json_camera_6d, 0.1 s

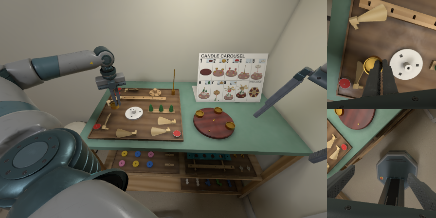R 293 57 318, -25 65 72, 60 69 -41, 128. L -254 -33 738, -1 73 69, 93 -25 28, 6. Base. Head 40 43. Camera 569, 0 -73 -68
{"right": {"position": [0.293, 0.057, 0.318], "rotation": [0.756, -0.329, 0.565, 0.603, 0.686, -0.407], "gripper": 0.128}, "left": {"position": [-0.254, -0.033, 0.738], "rotation": [-0.373, -0.639, 0.673, 0.928, -0.252, 0.276], "gripper": 0.006}, "base": [0.000, 0.000, 0.000], "head": [0.698, 0.749]}

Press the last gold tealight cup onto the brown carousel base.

{"right": {"position": [0.293, 0.057, 0.318], "rotation": [0.756, -0.329, 0.565, 0.603, 0.686, -0.407], "gripper": 0.128}, "left": {"position": [-0.188, -0.027, 0.720], "rotation": [-0.373, -0.635, 0.677, 0.928, -0.252, 0.275], "gripper": 0.000}, "base": [0.000, 0.000, 0.000], "head": [0.698, 0.749]}
